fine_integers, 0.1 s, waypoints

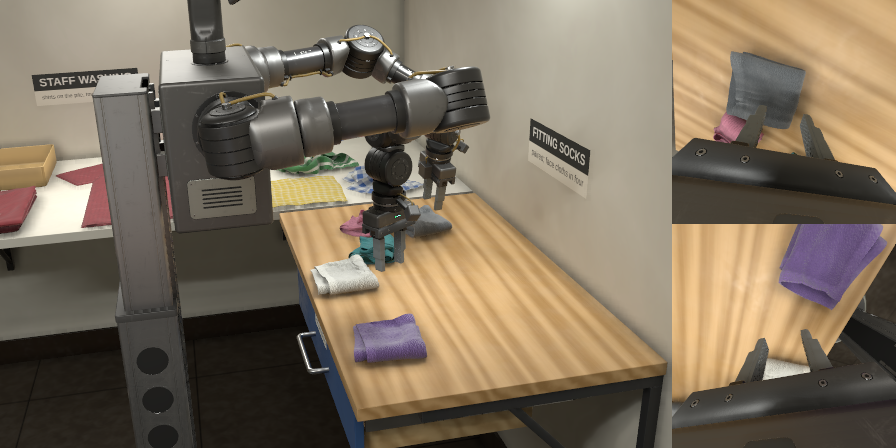R 381 -45 927, 0 0 -100, -85 -53 0, 47. L 603 357 899, -5 20 -98, 20 -96 -21, 48. Base. Camera 4 -1501 1608, 17 91 -37, 98 -19 -3
38149,-4490,92698,27421,-15281,82,4669,60288,35678,89949,-29173,-3093,356,4837,0,0,0

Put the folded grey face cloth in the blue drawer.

38202,-4589,92681,27459,-15271,58,4613,59935,35981,85876,-29177,-3130,330,4537,0,0,0
